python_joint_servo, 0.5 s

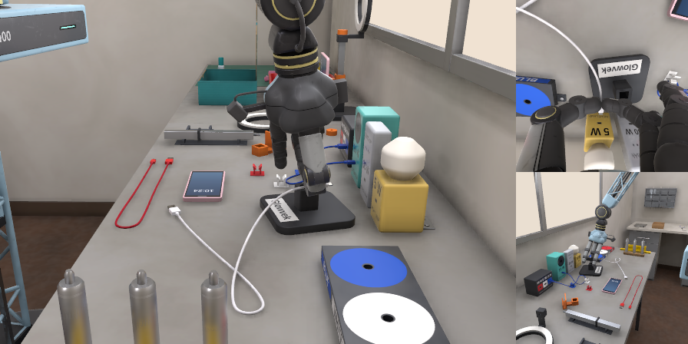R joints 41 50 33 111 -38 24 -90, 686 -116 73, 13 15 -98, -28 95 11, 0, tips 0 -13 158, 30 101 173, 0 9 160, -30 100 173. Torso joints 577. Camera 722 -829 351, -15 93 -34, 99 16 1
arm.servo_j([0.714, 0.870, 0.580, 1.944, -0.663, 0.412, -1.570])
arm.gripper.move(0.000)
arm.move_thumb(0.000, -0.013, 0.158)
arm.move_index(0.030, 0.101, 0.173)
arm.move_middle(0.000, 0.009, 0.160)
arm.move_ring(-0.030, 0.100, 0.173)
torso.move(0.577)

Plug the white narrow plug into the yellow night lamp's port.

arm.servo_j([0.582, 0.951, 0.514, 1.814, -0.683, 0.424, -1.507])
arm.move_thumb(0.000, -0.010, 0.156)
arm.move_index(0.030, 0.102, 0.173)
arm.move_middle(0.000, 0.004, 0.158)
arm.move_ring(-0.030, 0.102, 0.172)
